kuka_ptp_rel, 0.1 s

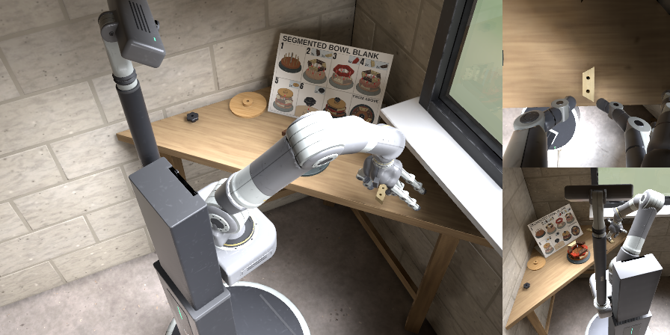R joints 65 32 55 119 -41 40 62, 548 -120 71, 21 10 -97, 43 -90 0, 36, tips 0 -31 176, 30 125 157, 0 28 178, -30 124 157. Torso joints 742. Base. Camera -348 -732 1355, 37 55 -75, 79 -61 -6

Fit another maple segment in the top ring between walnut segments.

PTP_REL {A1 -0.82, A2 0.58, A3 -0.48, A4 -0.56, A5 -0.37, A6 0.16, A7 -0.17}
GRIP(36.0)
